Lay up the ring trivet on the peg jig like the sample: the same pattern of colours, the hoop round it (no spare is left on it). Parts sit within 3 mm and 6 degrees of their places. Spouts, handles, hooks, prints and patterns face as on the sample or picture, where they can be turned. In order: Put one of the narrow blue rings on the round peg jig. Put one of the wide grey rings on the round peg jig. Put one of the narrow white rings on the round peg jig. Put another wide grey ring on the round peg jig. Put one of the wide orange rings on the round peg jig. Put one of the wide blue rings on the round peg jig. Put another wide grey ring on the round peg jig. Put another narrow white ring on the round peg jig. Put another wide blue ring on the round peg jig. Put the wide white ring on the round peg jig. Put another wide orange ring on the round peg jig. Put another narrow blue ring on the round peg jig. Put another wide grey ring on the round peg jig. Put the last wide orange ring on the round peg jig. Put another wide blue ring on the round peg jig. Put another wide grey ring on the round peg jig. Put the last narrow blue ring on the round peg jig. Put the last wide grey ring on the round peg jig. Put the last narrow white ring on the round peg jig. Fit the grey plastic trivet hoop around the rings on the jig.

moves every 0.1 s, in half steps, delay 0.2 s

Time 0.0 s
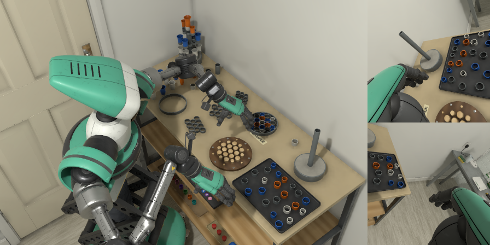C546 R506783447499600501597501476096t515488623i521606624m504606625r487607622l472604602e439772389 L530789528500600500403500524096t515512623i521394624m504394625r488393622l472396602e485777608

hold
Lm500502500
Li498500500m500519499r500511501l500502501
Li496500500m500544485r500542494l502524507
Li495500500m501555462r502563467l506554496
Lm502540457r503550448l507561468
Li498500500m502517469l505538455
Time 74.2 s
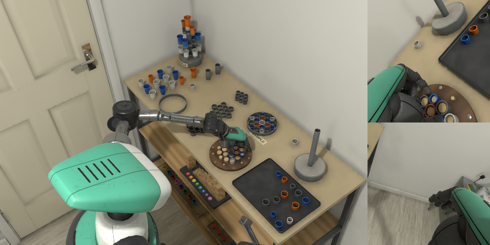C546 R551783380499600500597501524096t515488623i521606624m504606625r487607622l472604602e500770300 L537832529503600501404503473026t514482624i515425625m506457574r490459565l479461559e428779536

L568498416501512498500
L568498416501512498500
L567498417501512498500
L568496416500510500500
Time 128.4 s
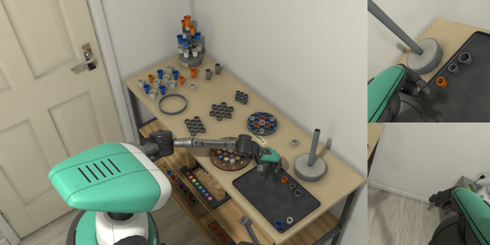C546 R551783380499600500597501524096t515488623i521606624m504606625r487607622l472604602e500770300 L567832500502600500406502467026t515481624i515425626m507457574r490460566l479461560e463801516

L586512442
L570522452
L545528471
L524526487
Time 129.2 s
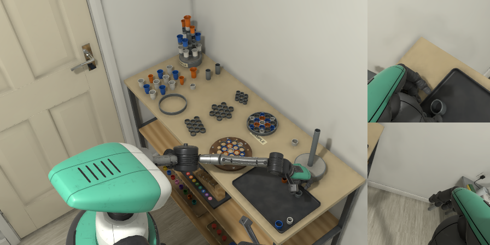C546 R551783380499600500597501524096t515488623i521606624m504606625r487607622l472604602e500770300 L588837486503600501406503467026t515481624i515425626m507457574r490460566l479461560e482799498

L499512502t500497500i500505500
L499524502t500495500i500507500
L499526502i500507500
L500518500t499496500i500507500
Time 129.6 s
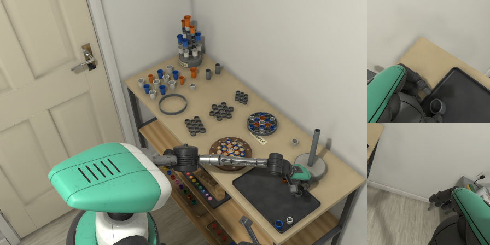C546 R551783379499600500597501524096t515488623i521606624m504606625r487607622l472604602e500770300 L588840486503600501406503467021t515479624i515429626m507457574r490460566l479461560e481800498

Lt500496500i501507500
Lt500496500i501507500
Lt500499500i500504499
Lt500495499i500506498r500500499l500500499
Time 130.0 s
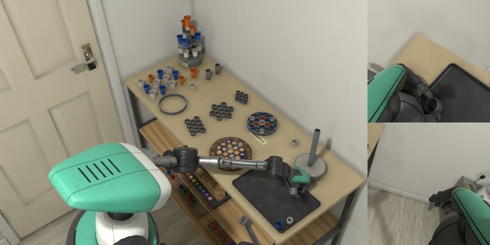C546 R551783379499600500597501524096t515488623i521606624m504606625r487607622l472604602e500770300 L588842486503600501406503467014t515475625i515436626m507457574r490460566l479461560e481801498

Lt501492498i501508497m500500497r500500497l500500497
hold
L500488500t501491498i501508498m500500497r500500497l501500497
L499474502m500500497r500500497l501499498
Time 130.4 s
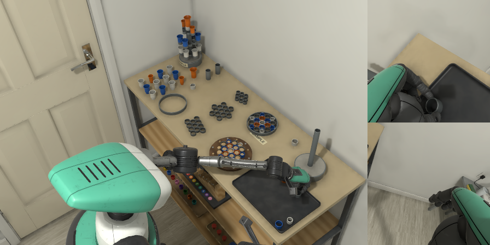C546 R551783380499600500597501524096t515488623i521606624m504606625r487607622l472604602e500770300 L588842486503600501406503467013t515475624i515438625m507456572r490460564l479461557e481801498

L496458503m500500497l501499498
L488452507m500500497r500500497l500500498e497486521
L466454523e477492542
L440462544m500500497r499499497l500500498
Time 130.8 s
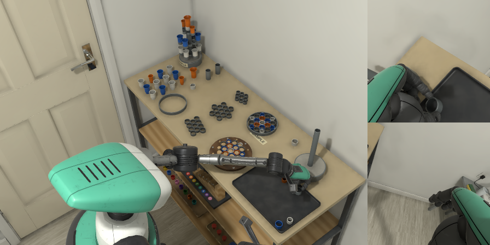C546 R551783379499600500597501524096t515488623i521606624m504606625r487607622l472604602e500770300 L588835487503600501406503467013t515475624i515438626m507456568r491460561l479460555e481799500

L422478559
L412492566
L408500569m500499499r500499499l500499499
L406502568
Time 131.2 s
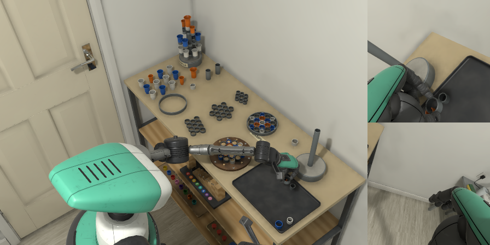C546 R551783380499600500597501524096t515488623i521606624m504606625r487607622l472604602e500771301 L573830498504600501406504467013t515475624i515438626m507456565r490459558l479460553e469800513

L408502569
L408502569
L407502570
L406502569499498502500e395446551
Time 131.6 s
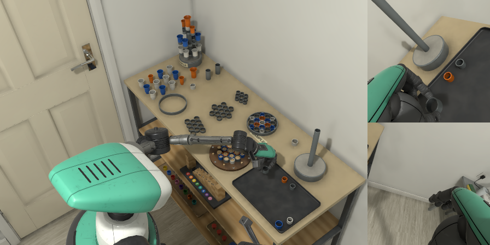C546 R551783380499600500597501524096t515488623i521606624m504606625r487607622l472604602e500771300 L555830512504600501406504467014t515475624i515438626m507455565r490458557l478459552e449798525

L407502570
L407502570
L408502569
L409502567
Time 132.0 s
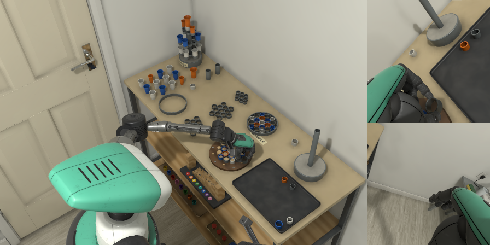C546 R551783380499600500597501524096t515488623i521606624m504606625r487607622l472604602e500771300 L536830526504600502406504467014t515475624i515438626m507455565r490458557l478459552e427785535

L417504560
L431506551
L450508538
L470510525498498499500
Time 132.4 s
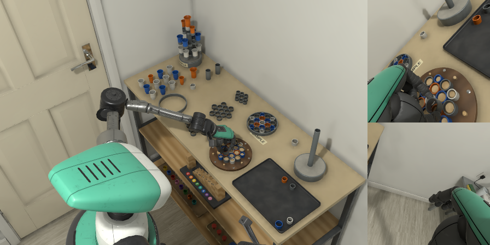C546 R551783379499600500597501524096t515488623i521606624m504606625r487607622l472604602e500771300 L519831538504600502406504467014t515475624i515438626m507455565r490458557l478459552e415753536

L487508513
hold
hold
hold
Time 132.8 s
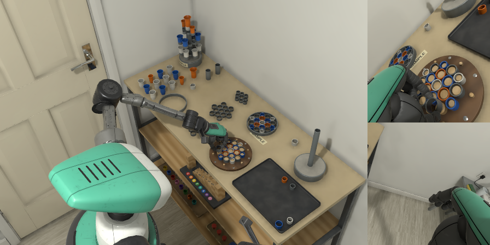C546 R551783380499600500597501524096t515488623i521606624m504606625r487607622l472604602e500771300 L515832541504600501406504467014t515475624i515438626m507455565r490458557l478459552e414748535

L501508498501500503500
L503516499
L504518500
L502514501
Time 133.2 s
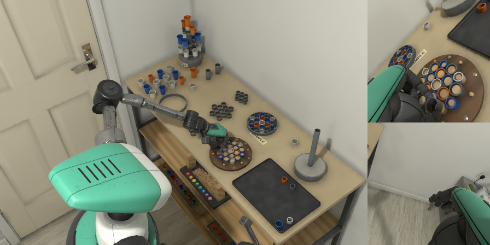C546 R551783379499600500597501524096t515488623i521606624m504606625r487607622l472604602e500771301 L515834541503600501406503467014t515475624i515438626m507455565r490458557l478459552e414750535

L500510500
hold
L500502500
hold
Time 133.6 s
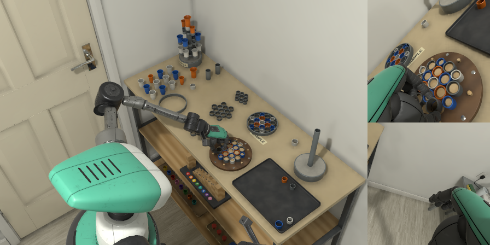C546 R551783380499600500597501524096t515488623i521606624m504606625r487607622l472604602e500771301 L516836541503600501406503467014t515475624i515438626m507455565r490458557l478459552e415752536

hold
L499502502t501494499i501506499
Lt500498500i500502500
Lt500501500i500499500
L498504499t500501500i500499500
Lt500501500i500498500
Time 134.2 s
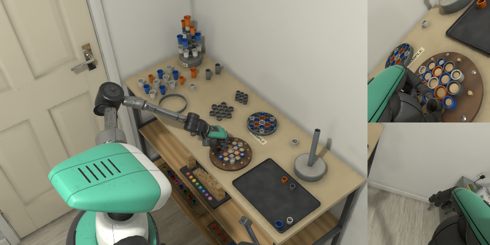C546 R551783379499600500597501524096t515488623i521606624m504606625r487607622l472604602e500771301 L516836541503600501406503467015t515476625i515437626m507455565r490458557l478459552e415752536

L500502500t500502500i499497500
L500496500t500505500i499491500m500500501r500500501l500500501
L501490498i500489500m500502504r500502503
L508480488500504500500t500502500m499501503r500501506l500502505
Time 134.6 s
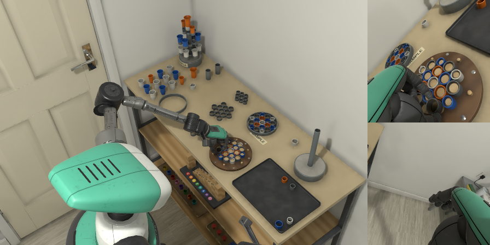C546 R551783379499600500597501524096t515488623i521606624m504606625r487607622l472604602e500771301 L516836541503600501406503467020t515479625i515434626m507455565r490458558l478459552e415752536

L520474474500506500500t500498500i500498500m499500506
L536478449500510500500m499500506r500500504l500500503
L551488427500512500500t500497500i500502500m500500505l501500502
L559496416500512500500r500500502
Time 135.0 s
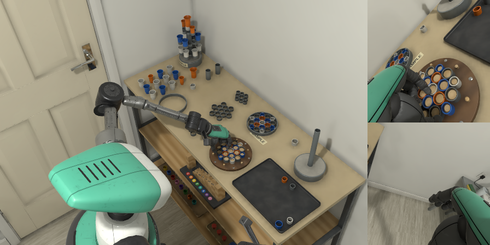C546 R551783379499600500597501524096t515488623i521606624m504606625r487607622l472604602e500771301 L520832536503600501405503470023t515480625i515427626m506456571r490460564l478461557e415755536

L563498413501512498500r500500502l501501502e546646492
L565498409501512498500m500500501e563630480
L566496407501514498500l500500501
L566498407500514500500
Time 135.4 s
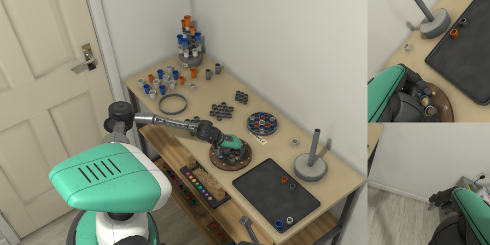C546 R551783380499600500597501524096t515488623i521606624m504606625r487607622l472604602e500771301 L532832518503600501402503478021t515478625i515428626m506457574r490460566l479461559e424783535

L566498407500512500500
L564498407500512500500
L563498408501512498500
L562500410501512498500
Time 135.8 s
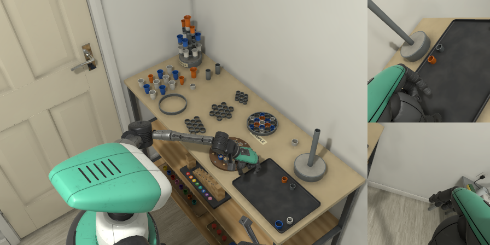C546 R551783380499600500597501524096t515488623i521606624m504606625r487607622l472604602e500771301 L545832499503600501401503487021t515478625i515428626m506457574r490460566l479461559e442799527

L562498410501512498500
L562498410500512500500
L564498411498512499500
L564500411499512497500
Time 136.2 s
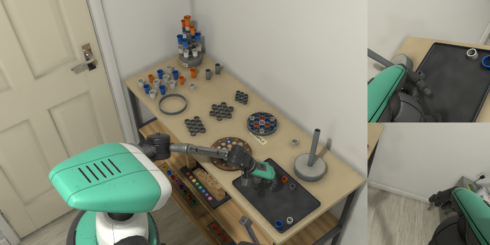C546 R551783380499600500597501524096t515488623i521606624m504606625r487607622l472604602e500771301 L559832481503600501400503496021t515478625i515428626m506457574r490460566l479461559e459805516

L561504412499512497500
L554512422501512498500e557494448
L545520435500512500500
L529524459499510497500
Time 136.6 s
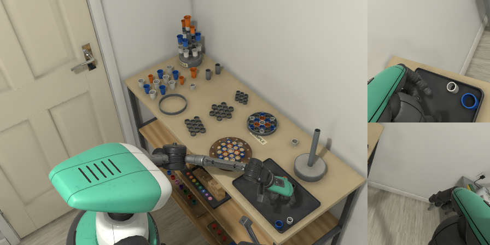C546 R551783379499600500597501524096t515488623i521606624m504606625r487607622l472604602e500771301 L571833463503600500400503504021t515478625i515428626m506457574r490460566l479461559e473805504

L514526480499506497500
L504518496
L500506500500502500500
hold
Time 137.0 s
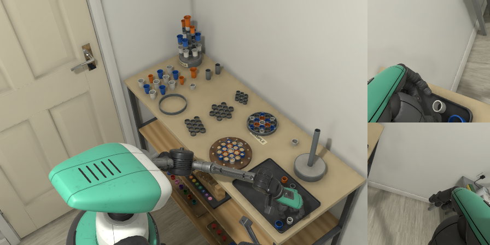C546 R551783380499600500597501524096t515488623i521606624m504606625r487607622l472604602e500771301 L576838457503600500401503509021t515478625i515428626m506457574r490460566l479461559e476806499

hold
L499512502t500497500i500504500
L499524502t500494500i500506500
L499524502i500506500
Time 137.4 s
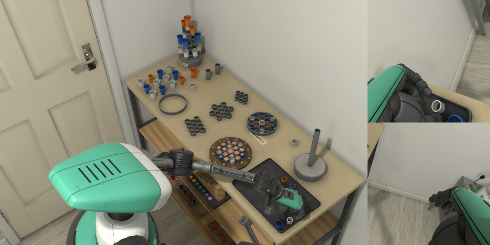C546 R551783379499600500597501524096t515488623i521606624m504606625r487607622l472604602e500770300 L575838457503600500401503510020t515478625i515429626m506457574r490460566l479461559e476806499

L500514500t500495500i500507500
Lt500495500i500507500
Lt500495500i500507500
Lt500500499i500503500
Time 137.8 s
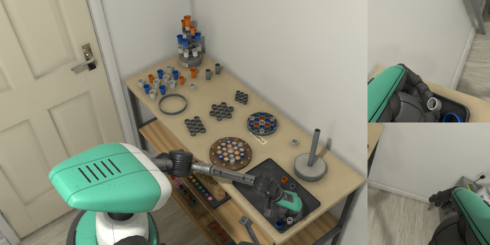C546 R551783379499600500597501524096t515488623i521606624m504606625r487607622l472604602e500771300 L575842457503600500401503510009t515471625i515437626m506457574r490460566l479461559e476807499

Lt501496498i501506498m500500499r500500499
L500500500t501492498i502508497m500500497r500500497l500500497
L500498500i501507497l501500497
L500488500t501491498i501507498m500500497r500500497
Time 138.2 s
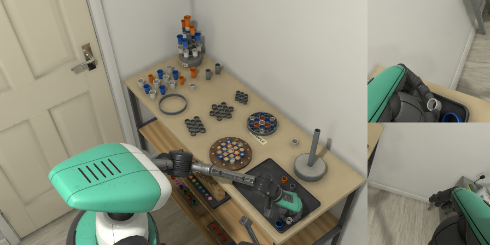C546 R551783380499600500597501524096t515488623i521606624m504606625r487607622l472604602e500771300 L575842457503600500401503510008t515471624i516439626m506456573r490460565l479461559e476807499

L498472499m500500497r500500497l501499498
L496458503500496500500m500500497r500500497l500500498
L491450513500494500500m500500497r500500497l500500498
L476454539500490500500m500500497r500500497l500500498
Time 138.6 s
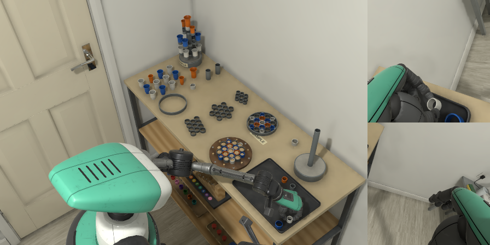C546 R551783379499600500597501524096t515488623i521606624m504606625r487607622l472604602e500771301 L575838457503600500400503509007t515470624i516439626m506456569r490460561l479460555e476806499

L456464567500488500500
L441482587500488500500m500500497r500499498l500499499
L437492596499488502500
L434500599499488502500e422490568
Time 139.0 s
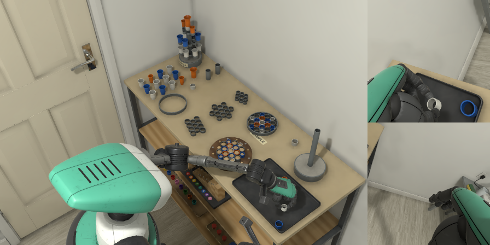C546 R551783379499600500597501524096t515488623i521606624m504606625r487607622l472604602e500771300 L567830469504600500400504502007t515470624i516439626m506456566r490460558l479460553e469805508

L434500599499488502500m500499499r499498499l500499499
L434502599500488500500
L435502600500488500500
L435502600499488502500
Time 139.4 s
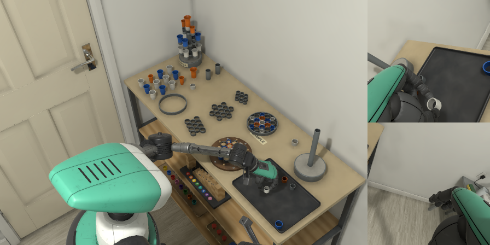C546 R551783379499600500597501524096t515488623i521606624m504606625r487607622l472604602e500771300 L554830489504600500400504493008t515470624i516439626m507455564r490458557l478459552e452802522

L435500600499488502500
L434502599499488502500
L434502599499488502500
L434502599500488500500e414404534
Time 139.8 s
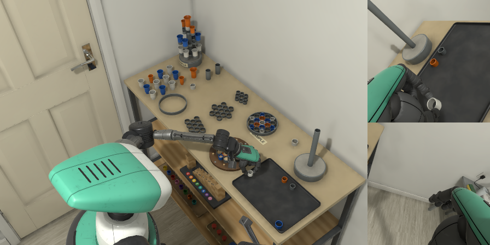C546 R551783380499600500597501524096t515488623i521606624m504606625r487607622l472604602e500771301 L540830510504600500401504484008t515470624i516439626m507455564r490457557l478459552e434793531

L434500599500488500500e426376528
L434500599499488502500
L434502597499486502500
L442504590500486500500
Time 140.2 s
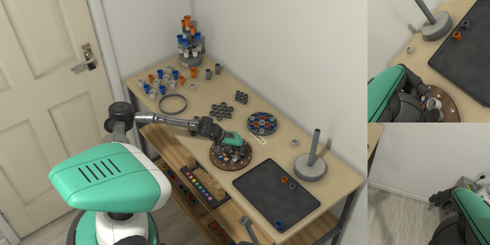C546 R551783380499600500597501524096t515488623i521606624m504606625r487607622l472604602e500771300 L527830530504600500403504476008t515470624i516439626m507455564r490457557l478459552e418769537

L449506577502488501500
L464508556500490500500
L477510533500492500500
L490508515
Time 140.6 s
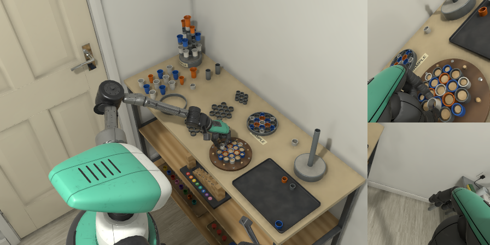C546 R551783379499600500597501524096t515488623i521606624m504606625r487607622l472604602e500771300 L517831546504600501405504468008t515470624i516439626m507455564r490457557l478459552e415748535

hold
hold
hold
L500508500502500501500
L500516500
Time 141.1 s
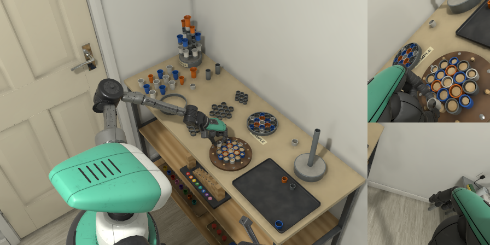C546 R551783379499600500597501524096t515488623i521606624m504606625r487607622l472604602e500771301 L515832548504600501406504467008t515470624i516439626m507455564r490457557l478459552e415747535

L499518502503500499500
L499514502
L498508499
L498504499
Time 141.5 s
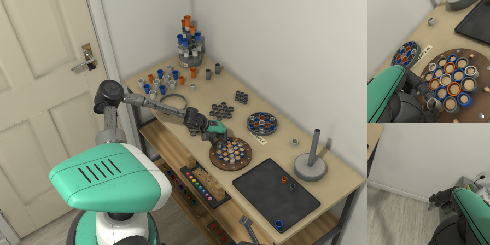C546 R551783380499600500597501524096t515488623i521606624m504606625r487607622l472604602e500771301 L515836548504600502406504467008t515470624i516439626m507455564r490457557l478459552e415750535

hold
hold
L500502500t500497499i500504499
Lt500501500i500501500
L500502500i500499500
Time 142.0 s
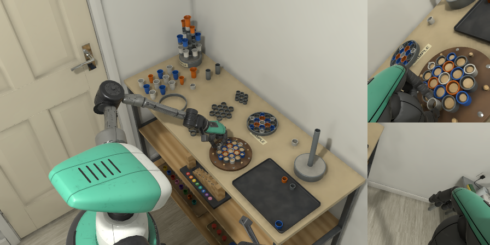C546 R551783380499600500597501524096t515488623i521606624m504606625r487607622l472604602e500771301 L515836548504600502406504467008t515470624i516439626m507455564r490457557l478459552e415750535

Lt500501500i500498500
Lt500501500i500497500
L500500500t500502500i499496500
L500494500t500509500i499488500m500500502r500500502l500501502
